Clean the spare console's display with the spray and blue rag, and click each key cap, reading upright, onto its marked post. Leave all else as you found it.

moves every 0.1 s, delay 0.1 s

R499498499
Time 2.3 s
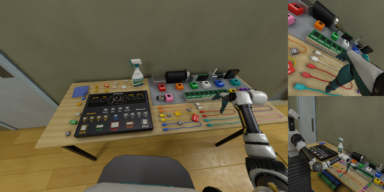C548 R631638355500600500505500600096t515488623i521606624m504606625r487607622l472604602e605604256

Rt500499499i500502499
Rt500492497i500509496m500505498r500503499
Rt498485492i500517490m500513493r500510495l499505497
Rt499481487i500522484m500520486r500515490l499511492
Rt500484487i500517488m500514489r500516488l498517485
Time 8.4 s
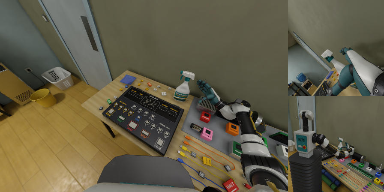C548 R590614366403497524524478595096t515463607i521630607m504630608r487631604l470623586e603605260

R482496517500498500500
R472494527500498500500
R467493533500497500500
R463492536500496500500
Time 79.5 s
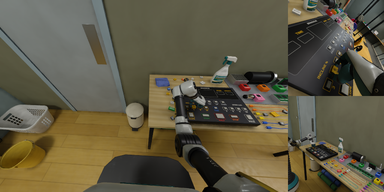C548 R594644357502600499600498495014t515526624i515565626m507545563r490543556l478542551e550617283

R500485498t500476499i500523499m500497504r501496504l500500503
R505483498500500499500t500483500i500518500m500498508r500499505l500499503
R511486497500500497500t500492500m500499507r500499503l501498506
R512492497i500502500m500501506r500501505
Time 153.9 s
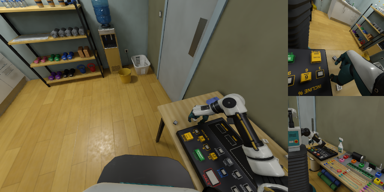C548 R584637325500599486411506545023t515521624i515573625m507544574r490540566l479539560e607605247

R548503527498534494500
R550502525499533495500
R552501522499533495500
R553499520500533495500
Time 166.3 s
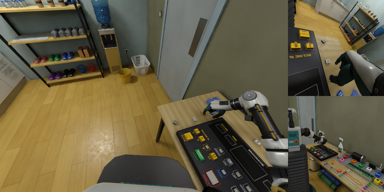C548 R610638336496600500415496553025t515519624i515575626m506543574r490540566l479539560e613596250

R546509536499533497500
R535518528499525497500
R519526515500515498500
R505525505
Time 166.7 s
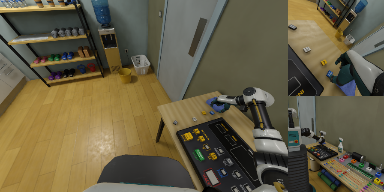C548 R629643350498600499448500585025t515519624i515575626m506543574r490540566l479539560e607599262

R499517500
R498507499
hold
R499499499500500499500
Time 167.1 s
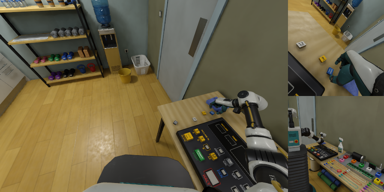C548 R630649351499600500450499586025t515519624i515575626m506543574r490540566l479539560e605601263

hold
hold
hold
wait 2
R498497498
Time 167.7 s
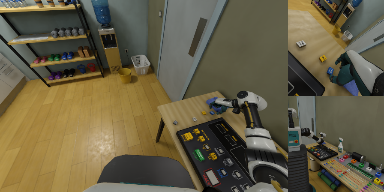C548 R630650351500600500450500586025t515519624i515575626m506543574r490540566l479539560e605601263

hold
hold
hold
R499508499t500505500i500494500
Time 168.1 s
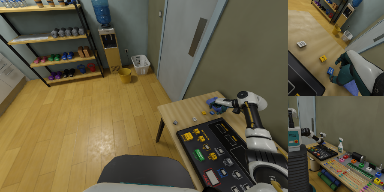C548 R630649351500600500450500586025t515519624i515575626m506543574r490540566l479539560e605601262

R500517499500501500500
R499519499i500493500
R499513500t500504500i500493500
R498506500t500504500i500493500
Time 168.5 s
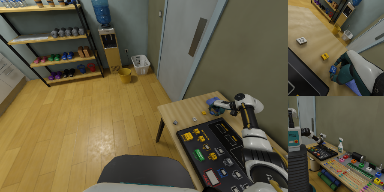C548 R630656351499600500450500587016t515524624i515567626m506543574r490540566l479539560e603602264

Rt500504500i501493499
Rt500504500i501493500
Rt500503499i501494498l500500499
Rt500508498i501491497m500500498r500500498l500500498
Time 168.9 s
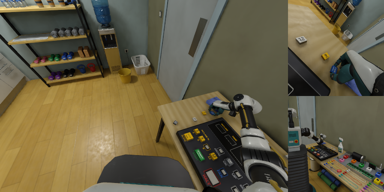C548 R630657351499600500450500587013t515526625i516563626m506543574r490540566l479539560e603603264

R499499498t501512497i502488496m500500497r500500497l500500497
R499495499i501489497m500500497r500500497
R499490499t501513497i501488497m500500497r500500497l501501497
R499477499m500500497r500500497
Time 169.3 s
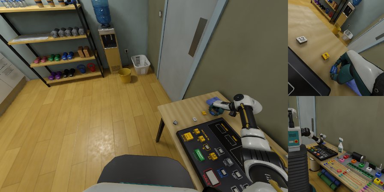C548 R630656351500600500450500587012t515526624i515562626m506544571r490540563l479540556e603602264

R497464498m500500497r500500497l501501498
R484454495500498500500m500500497r500500497l500500498
R469453491500497500500
R451465487500496500500t501512497m500500497r500501497l500500498
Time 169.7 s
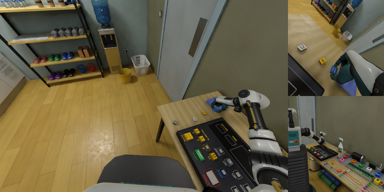C548 R625640350500600500449500586012t515526624i515562626m506544567r490540559l479540554e608600257

R439480484500495500500
R433490483500494501500m500500497l500501498
R433492484500494501500
R432493484500494501500m500501498r499501499
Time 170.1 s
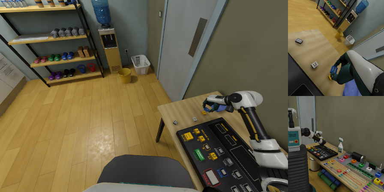C548 R600635344500600500443500582012t515526624i515562626m506544564r490541557l478541551e608604248

R434493484500494500500
R444494487500495500500
R457495490r500502499
R477497494499498501500
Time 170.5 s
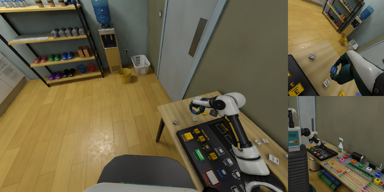C548 R580633339500600501438500578012t515526624i515562626m506545563r490542556l478541551e600612247

R491498498
hold
hold
hold
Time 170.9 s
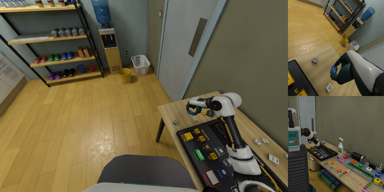C548 R576633338500600500437500577012t515526624i515562626m506545563r490543556l478541551e596615248

hold
hold
R498499500
R498499501
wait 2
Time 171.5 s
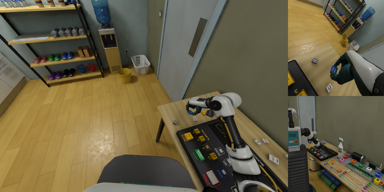C548 R576633338499600500437500577012t515526624i515562626m506545563r490543556l478541551e596615248

hold
B499500499
B495497493
B487493481
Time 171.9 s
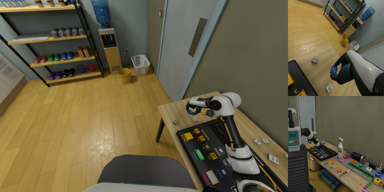C548 R576633338500600500437500577012t515526624i515562626m506545563r490543556l478541551e596615248

B477489466
R501498494501500500500 B468485455
B462482446
B459481443
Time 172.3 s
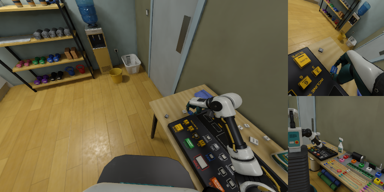C548 R576633336500600500437500577012t515526624i515562626m506545563r490543556l478541551e596615249

R498498501 B458482441
B461483444
B466484450
B474487461
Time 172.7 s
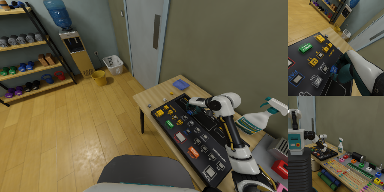C548 R575633338499600500437499577012t515526624i515562626m506545563r490543556l478541551e594616253

B481491473
B491496486
hold
hold
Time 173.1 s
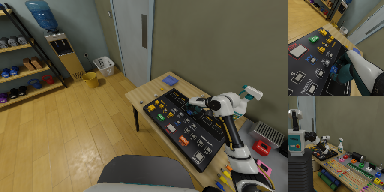C548 R575633339499600501437499577012t515526624i515562626m506545563r490543556l478541551e594616250

hold
hold
hold
hold
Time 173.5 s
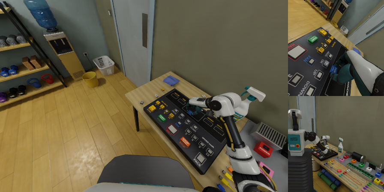C548 R576633338500600500437500577012t515526624i515562626m506545563r490543556l478541551e596615248

hold
hold
hold
hold
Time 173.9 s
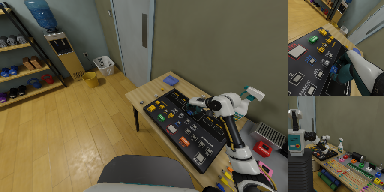C548 R576633338500600500437500577012t515526624i515562626m506545563r490543556l478541551e596615248

R490501493500501500500
R480504486
R469507478500502500500
R465508475500502499500
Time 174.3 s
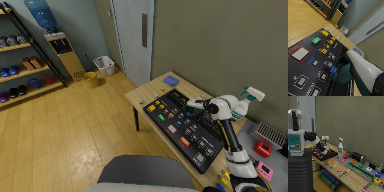C548 R571634334499600500438500578012t515526624i515562626m506545563r490543556l478541551e593618246

R468508477500502499500
R476507483500502500500
R486505490
R493503495
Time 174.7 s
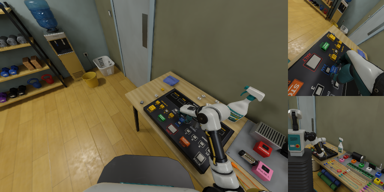C548 R561637327500600501440499580012t515526624i515562626m506545563r490543556l478541551e580626240

hold
R498499500
hold
hold
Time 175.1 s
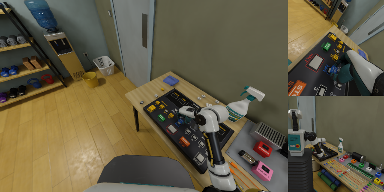C548 R559638326500600500440500580012t515526624i515562626m506545563r490543556l478541551e577628238

hold
R497505500
R496512500500501501500
R497513500
R498509500
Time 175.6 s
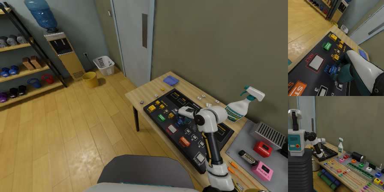C548 R559640326499600500440499580012t515526624i515562626m506545563r490543556l478541551e574628237

R499505500
R499504500
hold
hold
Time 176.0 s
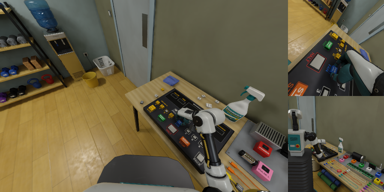C548 R559644326499600500441499581012t515526624i515562626m506545563r490543556l478541551e573629236

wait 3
R499498500t501506499i501494498
Rt500501500i500499500
R499497500t500498500i500502500
R498496500t500496500i500504500
R498490500t500491500i500512499m500500502r500499502l500499501
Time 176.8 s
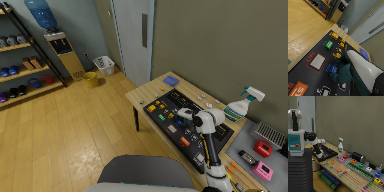C548 R559644326499600500441499581014t515525625i515564626m506545563r490543556l478541551e573629236

R498485501501500500500t500493500i500510499m500497504r500497503l501497503
R497485504502500500500t500499500i500506500m500498508r500499505l501498505
R495490508502500501500m500499507r500499504l500499503
R492494514504500502500i500499500m500501506l500500502
